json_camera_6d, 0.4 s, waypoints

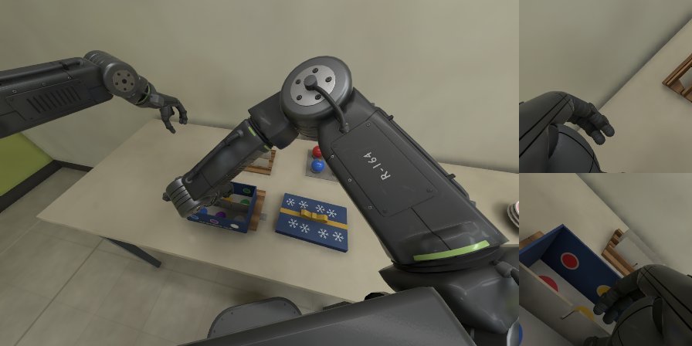R -123 82 552, 4 63 78, 27 -75 60, 22, tips 13 22 105, 20 57 106, 5 56 106, -8 34 55, -18 32 50. L -254 -149 538, 0 66 75, -29 72 -63, 38, tips 13 -14 104, 20 -64 105, 5 -64 105, -8 -34 56, -18 -33 50. Base. Camera 527, 0 -66 -75
{"right": {"position": [-0.123, 0.082, 0.552], "rotation": [-0.962, -0.186, 0.199, 0.270, -0.754, 0.599], "gripper": 0.022, "thumb": [0.013, 0.022, 0.105], "index": [0.020, 0.057, 0.106], "middle": [0.005, 0.056, 0.106], "ring": [-0.008, 0.034, 0.055], "little": [-0.018, 0.032, 0.050]}, "left": {"position": [-0.254, -0.149, 0.538], "rotation": [0.956, 0.217, -0.196, -0.293, 0.719, -0.631], "gripper": 0.038, "thumb": [0.013, -0.014, 0.104], "index": [0.020, -0.064, 0.105], "middle": [0.005, -0.064, 0.105], "ring": [-0.008, -0.034, 0.056], "little": [-0.018, -0.033, 0.050]}, "base": [0.000, 0.000, 0.000]}

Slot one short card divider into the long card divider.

{"right": {"position": [-0.105, 0.030, 0.537], "rotation": [-0.965, -0.183, 0.190, 0.262, -0.749, 0.609], "gripper": 0.022, "thumb": [0.013, 0.022, 0.105], "index": [0.019, 0.057, 0.106], "middle": [0.005, 0.056, 0.106], "ring": [-0.008, 0.034, 0.055], "little": [-0.018, 0.033, 0.050]}, "left": {"position": [-0.254, -0.149, 0.538], "rotation": [0.956, 0.218, -0.195, -0.293, 0.718, -0.631], "gripper": 0.038, "thumb": [0.013, -0.014, 0.104], "index": [0.020, -0.064, 0.105], "middle": [0.005, -0.064, 0.105], "ring": [-0.008, -0.034, 0.056], "little": [-0.017, -0.033, 0.050]}, "base": [0.000, 0.000, 0.000]}
